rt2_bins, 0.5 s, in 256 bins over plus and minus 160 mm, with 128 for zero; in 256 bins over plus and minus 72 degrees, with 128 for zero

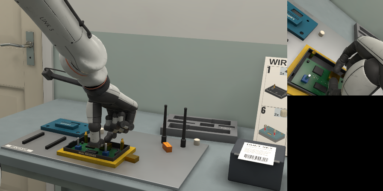R 554 -46 32, -1 -1 -100, 98 -18 -1, 6, tips 25 47 155, 26 84 158, 9 64 89, -14 61 79, -31 59 72. Base. Camera -298 -369 396, 94 25 -24, 26 -96 4

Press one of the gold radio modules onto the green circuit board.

0 128 128 121 128 128 128 255 128 133 125 129 124 125 128 128 128 128 129 128 128 128 128 128 128 128
